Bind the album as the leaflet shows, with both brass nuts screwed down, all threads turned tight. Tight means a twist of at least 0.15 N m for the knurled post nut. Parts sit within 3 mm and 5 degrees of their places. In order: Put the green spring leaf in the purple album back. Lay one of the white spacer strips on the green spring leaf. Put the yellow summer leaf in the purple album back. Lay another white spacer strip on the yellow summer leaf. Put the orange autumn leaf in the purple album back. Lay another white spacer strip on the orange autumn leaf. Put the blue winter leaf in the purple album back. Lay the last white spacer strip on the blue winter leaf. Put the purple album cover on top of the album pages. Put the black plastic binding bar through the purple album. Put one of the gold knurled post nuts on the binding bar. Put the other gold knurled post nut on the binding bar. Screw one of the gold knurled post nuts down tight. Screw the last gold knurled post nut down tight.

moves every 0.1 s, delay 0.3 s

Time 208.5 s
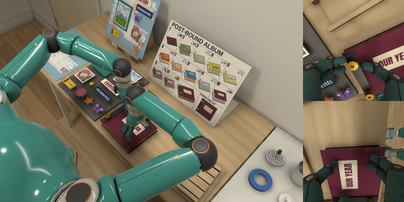C552 R488730386499600499425499434076t500453646i512546646m488545646e534662327 L473731422500600500544500410031t500525630i512477631m488476631e404663447

L501500501500441501500
L501500501500441500500
Rt500502500 L500500501500441500500
L500500501500442501500e501496499
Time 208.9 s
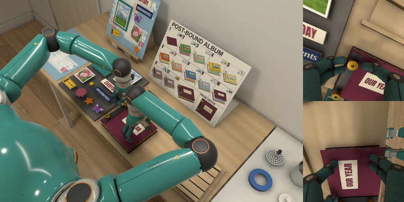C552 R489730386499600499425499434075t500453646i512546647m488545647e534662327 L473731422500600500598500479031t500525630i512477631m488476631e405662447

R501508499i500500501 L500501500500441501500
L500500500500441500500
L500501500500441500500e499496500
L500500501500441500500t500495500i500505500m500505500
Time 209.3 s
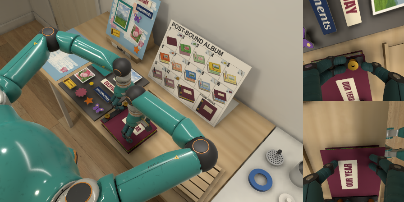C552 R488730386499600499425499434075t500454646i512546647m488545647e534662327 L473731423500600500578500562031t500525630i512477631m488476631e405660447

Rm500499500 L500501500500441501500t500494500
Rt500501500 L499501500500442501500i500505500m500505500
L500501500500446500500t500497500i500505500m500505500e501495499
L500501500500454500500t500503500i500505500m500505500
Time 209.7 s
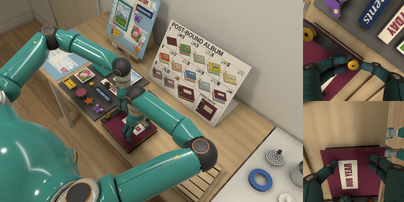C552 R488730386499600499425499434075t500454645i512546647m488545647e534662327 L473731423500600500500500600027t500522630i512479631m488478631e404659447

L501500500500473500500i500505500m500505500
L500500500500491500500i500506500m500505500
Li500506500m500505500
Ri500499501 Li500500499m500503500
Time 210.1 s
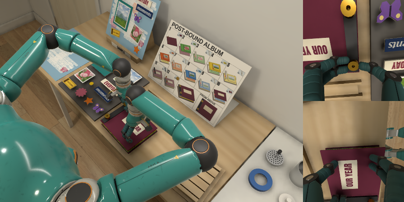C552 R488730386499600499425499434075t500454645i512546647m488545647e534662327 L473731422500600500433500574019t500520630i512485631m488484631e405658447

Lt500495498i500502498m500502498
Lt500491496i500505496m500505496
Lt500488494i500508495m500508495
Lt500490495i500509495m500509495
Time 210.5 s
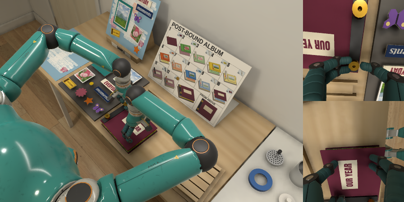C552 R488730386499600499425499434075t500454645i512546647m488545647e534662327 L473731422500600500430500572017t500522629i512488631m488487631e405657447

L500500501499503500500t500490496i500509496m500510495
Rm500500501 L501500501499519500500t500490496i500509496
L501500501500538500500
L501500501500550500500
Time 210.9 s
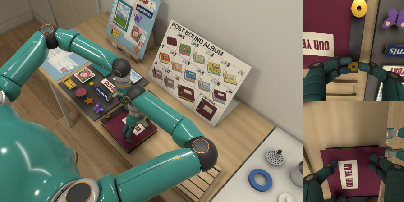C552 R488730386499600499425499434075t500454645i512546647m488545647e534662327 L473731422500600500432500573011t500517628i512489630m488488630e404658447

L501500501500556499500
Rt500501500 L502500501500558499500e500501500
Rt500501500i500498501 L502500501500559500500
Rt500501500 L502500500500559500500
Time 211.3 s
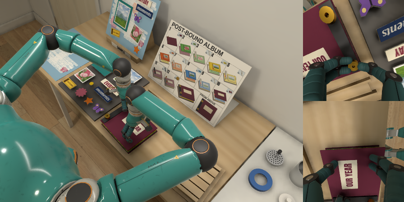C552 R488730386499600499425499434075t500454645i512546647m488545647e534662327 L473731422500600500495500600011t500517628i512489630m488488630e404660447

Rt500500501 L502500500500559500500
R501509499t500500501m500501500 L502500500500559499500
Rt500500501 L502500500500559499500e500500500
R501508499t500500499 L502500499500559500500
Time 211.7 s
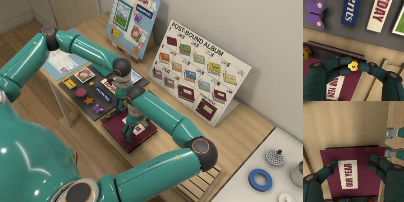C552 R488730386499600499425499434075t500454646i512546647m488545647e534662327 L473731423500600500574500567011t500517628i512489630m488488630e404661447

Rt500500499 L502500499500559500500
L501500499499559500500
L501500499500559500500
Rm500502500 L501500499500559500500e500500500
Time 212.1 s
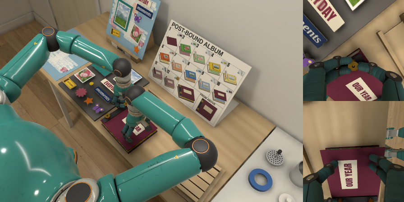C552 R488730385499600499425499434075t500454645i512546647m488545647e534662327 L473731423500600500599500484011t500517628i512489630m488488630e404662447

L500500499500559500500
L500500499499559500500
L500500499499559500500
Rt500499501 L500500499500559499500e500500500
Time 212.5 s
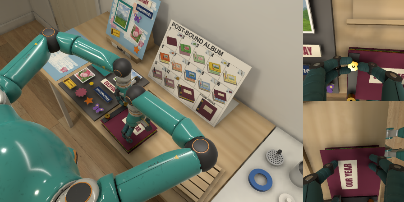C552 R488730385499600499425499434075t500454645i512546647m488545646e534662327 L473731422500600501550501413011t500517629i512489630m488488630e404662447

L500500499500559499500
L499500499500559500500
R501508499 L499500500500558500500
L500500500500558500500
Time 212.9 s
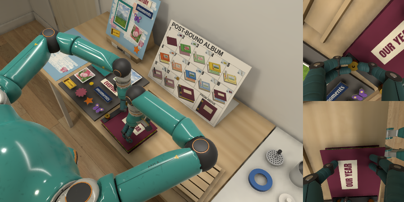C552 R488730386499600499425499434075t500454646i512546647m488545646e534662327 L473731422500600500463500407011t500517629i512489630m488488630e404663448

L500500500500558500500t500493496i500508496m500507496e500499500
L500500500500554500500t500497499i500503499m500503499
Rt500499500 L500500501500546500500t500501500i500499500m500499500
Ri500498501 L500500501500528500500t500502500i500498500m500498500
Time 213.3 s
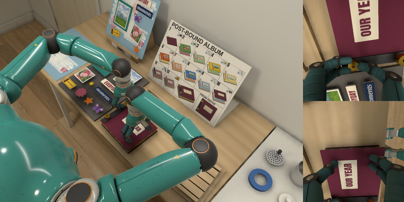C552 R488730385499600499425499434075t500453646i512546646m488545646e534662327 L473731422500600500405500470011t500517629i512489630m488488630e404664448

L500500501500510500500t500503500i500497500m500497500
Lt500504500i500496500m500496500
L500500500500497500500t500508500i500489499m500489499
L500500500500481500500t500504500
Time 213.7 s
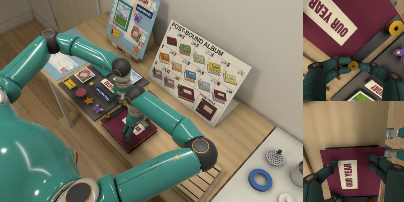C552 R488730385499600499425499434075t500453646i512545646m488546646e534662327 L473731422500600500401500514016t500519629i512486631m488486631e404664448

Rm500501501 L501500500500463500500i500493500m500494500
L501500500500451500500i500498500
Rt500500499 L501500500500447501500e502496499
L501501500500445501500
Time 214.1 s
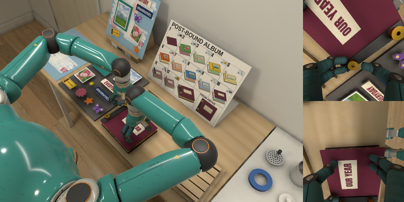C552 R488730385499600499425499434075t500453646i512545646m488546646e534662327 L473731422500600500401500485031t500525629i512477630m488476630e403664448

L501501500500444500500
L500501500500443500500
Rt500500501i500499501 L500500500500443500500e500496500
L501500500500444500500
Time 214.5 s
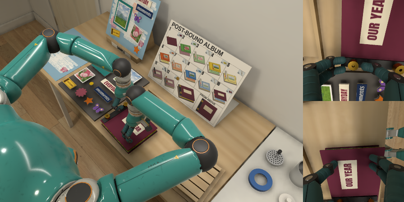C552 R488730385499600499425498434075t500453645i512545646m488546647e534662327 L473731422500600500444500417031t500525629i512476630m488476631e404664448

L501500501500444500500
L501500501500444500500
L501501501500443501500
L501501500499443501500e501496499
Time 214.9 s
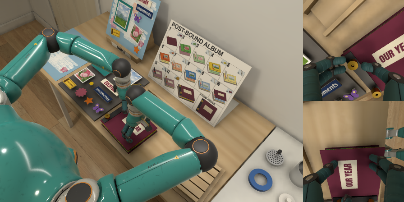C552 R488730385499600499425499434075t500453646i512545647m488546647e534662327 L473731422500600500526500403031t500525629i512476630m488476631e404663448

L501500500500443500500
Rm500501500 L501500501500444500500
L501501501500445500500t500495500i500504500m500504500
L501501502500444501500i500505500m500505500
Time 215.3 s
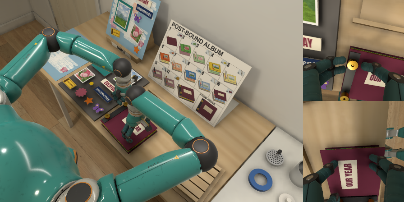C552 R488730385499600499425499434075t500453646i512546647m488546647e534662327 L473731422500600500590500457031t500525629i512476630m488476631e404661447

L500501501500444501500t500495500m500505500
Rt500500499 L500501501500449500500i500505500m500505500e499495500
L500500501500456500500i500505500m500505500
L500500500500474500500t500498500i500505500m500505500
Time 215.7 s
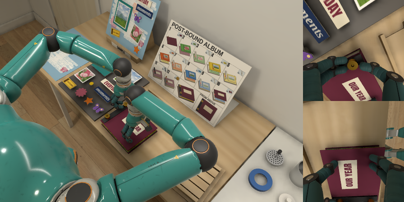C552 R488730385499600499425499434075t500453646i512546647m488546647e534662327 L473731422500600500592500539023t500520629i512480630m488480631e405661447

Rm500500501 L501500500500491500500t500497500i500505500m500505500
Rt500500501 Lt500497500i500502500m500505500
R501508499 Lt500501500m500501500
Lt500497498i500504498m500503498
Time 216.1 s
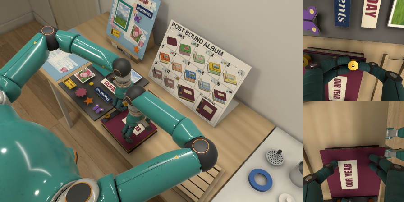C552 R488730385499600499425498434075t500453645i512546646m488546647e534662327 L473731423500600500568500573015t500518629i512485631m488486631e404660447

Lt500493495i500507496m500506496
Lt500491495i500508496m500507496
Lt500492497
Rm500499500 L501500500500502500500t500491496i500508496m500508496
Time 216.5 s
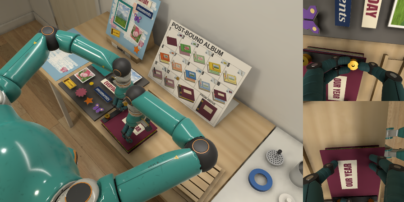C552 R488730385499600499425499434075t500453646i512545647m488546647e534662327 L473731422500600500568500573013t500517629i512486630m488487631e404660447

Rm500499500 L500500500500515500500t500488494i500511495m500511495
Rm500500499 L500500500500529500500t500488493i500512494m500511494
Rm500499500 L501500500500536500500t500487493i500512494m500511494
Rm500500501 L501500500500537500500
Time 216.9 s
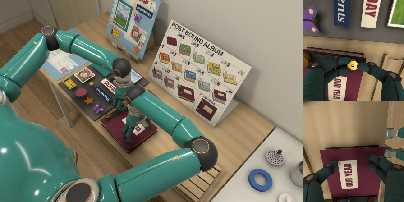C552 R488730385499600499425499434075t500453646i512545647m488546647e534662327 L473731422500600500575500566011t500516629i512487630m488488630e404660447

Rm500500501 L501500500500537500500
Rt500500499 L501500500500537500500
L500500500500537500500
L500500500500536500500e500499500
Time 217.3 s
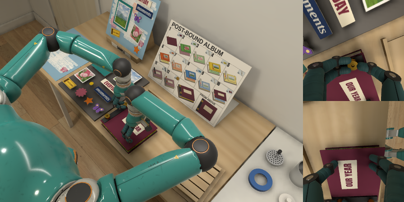C552 R488730385499600499425499434075t500453646i512545646m488545647e534662327 L473731422500600500598500517011t500515629i512487630m488488630e404662447

L500500500500536500500
Rt500500501 L500500500500537500500
L500500500500537500500t500486492i500513494m500512494
L500500500500537500500t500484490i500514492m500513492
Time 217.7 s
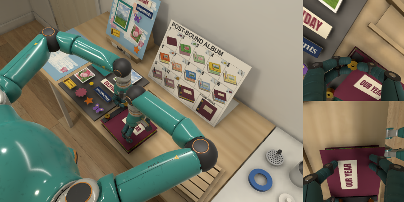C552 R488730385499600499425498434075t500453645i512545646m488545647e534662327 L473731422500600500593500463010t500515629i512487630m488488630e404662447

Rm500501500 L500500500500537500500t500483488i500516491m500515491
L501500500500536500500t500482488e499497500
L501500500500532500500
L500500500500527500500
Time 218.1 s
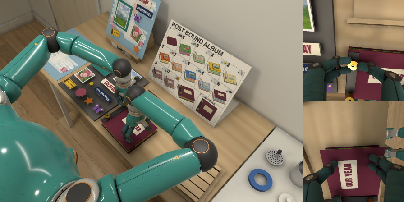C552 R488730386499600499425499434075t500454646i512545646m488545647e534662327 L473731422500600500559500419010t500515629i512488630m488489630e404663447

Ri500500501 L500500500499520500500
L501500500499513500500
L501500500500509500500
L501500500500509500500
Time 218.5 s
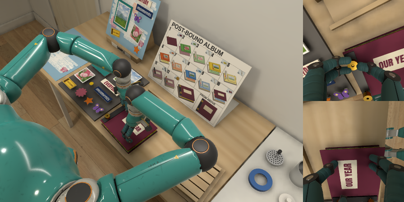C552 R488730386499600499425499434075t500454646i512545646m488545646e534662327 L473731422500600500523500403010t500515629i512487630m488489630e404663447

L501500500500509500500
L501500500500499500500
hold
hold
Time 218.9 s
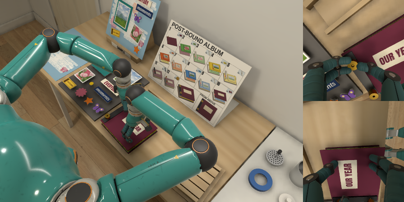C552 R488730386499600499425499434075t500454646i512545646m488545646e534662327 L473731422500600500510500400010t500515629i512487630m488489630e404663447

hold
Rt500499499
L501500500500501500500
L500500500500507500500
L500500500499514500500
Rt500501501 L501500500499518500500
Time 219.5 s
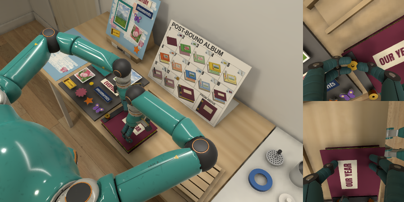C552 R488730386499600499425499434076t500453645i512546646m488545646e534662327 L473731422500600500514500401010t500515629i512488630m488489630e404663447

L500500500500519500500
L500500500500519500500
Ri500499502 L500500500500518500500
Rm500500501 L500500500500512500500
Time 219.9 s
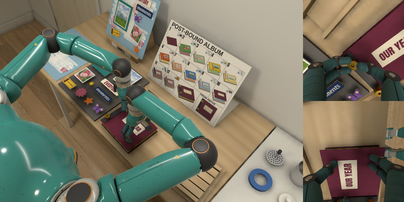C552 R488730386499600499425499434076t500453645i512546646m488546646e534662327 L473731422500600500490500401010t500515629i512488630m488489630e404663448

L500500500500505500500
hold
hold
Ri500500501 Lt500489493i500511494m500509495
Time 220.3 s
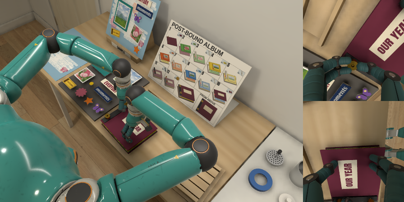C552 R488730386499600499425499434076t500453646i512546647m488546647e534662327 L473731422500600500473500404010t500515629i512487630m488489630e404664448

Rt500504500i500497500m500497500 Lt500498499i500502499m500502499
Rt500509500i500493500m500494500 Lt500501500i500499500m500499500
Rt500512499i500491499m500491499 Lt500502500i500498500m500498500
Rt500510499i500492500m500492500 L501501500t500503500i500497500m500497500
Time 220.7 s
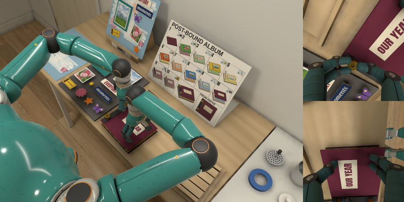C552 R488730386499600499425499434076t500453646i512546647m488546647e534662327 L473731422500600500473500404011t500516629i512487630m488488630e404664448

Rt500504500i500495500m500495500 Lt500506500i500494500m500493500
Rt500499500i500497500m500498500 Lt500510500i500489500m500487500
Rt500497501i500498501 Lt500507500m500487499
Rt500496501i500499501m500499501 Lt500503500i500495500m500494500
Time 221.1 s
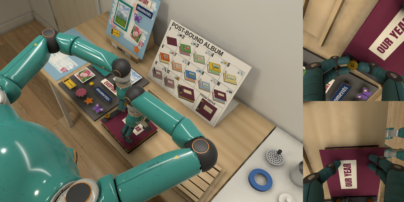C552 R488730385499600499425499434066t500461645i512544646m488543646e534662327 L473731422500600500472500404019t500519629i512483631m488484631e404664448

Rt500495501m500500501 Li500499500m500499500
Lm500502500
Rt500494500
Ri500500501m500501500 L500500501m500501500
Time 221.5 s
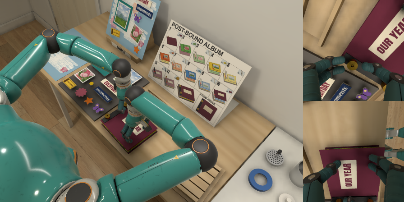C552 R488730385499600500425499434067t500461645i512545646m488544646e534662327 L473731422500600500472500404034t500526629i512475631m488474630e404664448

L500499501
L501497501500499500500
L501494500500496500500
L501492500500491500500
L500490501500482501500
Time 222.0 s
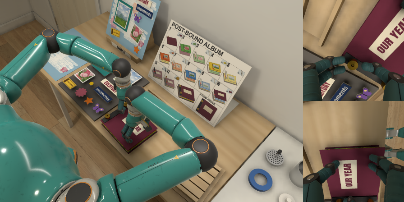C552 R488730385499600499425499434070t500457645i512545646m488544646e534662327 L473731422500600500472500404033t500526629i512475631m488475630e404663448

L500489500499473501500
L500489500500464500500e500490499
L499491499500458500500e497489500
L496493496500456500500
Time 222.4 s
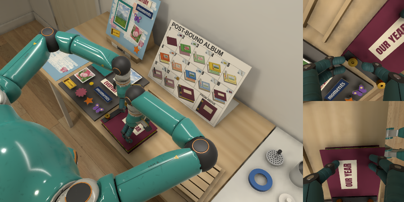C552 R488730385499600499425499434071t500457645i512545646m488544646e534662327 L473727422500600500493500400033t500526629i512475631m488476630e404661448

L492496493500456500500
L488498490500455500500
L486499487500455501500
L485500486499455501500
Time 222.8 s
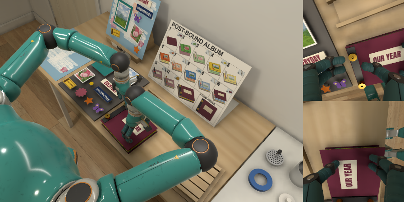C552 R488730385499600499425499434071t500457645i512545646m488544646e534662327 L471723421500600500553500415033t500526629i512475631m488476630e402657448

L484501487499456500500e491492502
L484501487500456500500
L485500486500455501500
L486501487500455501500
